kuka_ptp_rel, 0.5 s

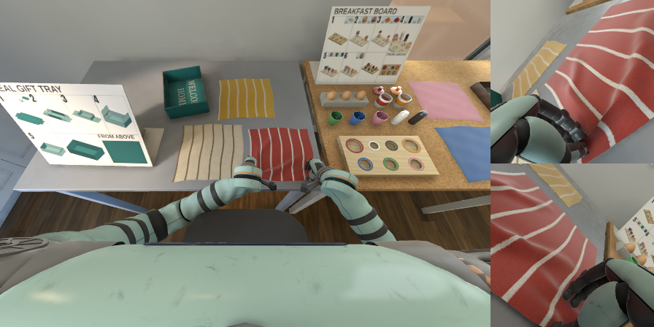R joints -11 31 -20 129 23 -81 61, 334 -245 814, 5 0 -100, 100 -8 5, 27, tips 12 18 104, 18 57 105, 3 58 105. L joints 19 8 -58 108 19 -110 95, 340 -23 812, 0 0 -100, -100 5 0, 0, tips 14 -35 103, 21 -45 104, 3 -46 104. Torso joints 296. Base. Head 0 60. Camera 92 0 1403, 43 0 -90, 0 -100 0

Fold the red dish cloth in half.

R: PTP_REL {A1 0.69, A2 -0.13, A3 0.06, A4 -0.72, A5 0.25, A6 0.05, A7 -0.14}
R: GRIP(10.2)
R: SET_thumb({thumb_x -0.1, thumb_y 5.2, thumb_z 0.3})
R: SET_index({index_x 0.0, index_y -7.1, index_z 0.2})
R: SET_middle({middle_x 0.1, middle_y -7.1, middle_z 0.1})
L: PTP_REL {A1 0.01, A2 -0.06, A3 0.07, A4 0.02, A5 0.03, A6 -0.07, A7 -0.05}
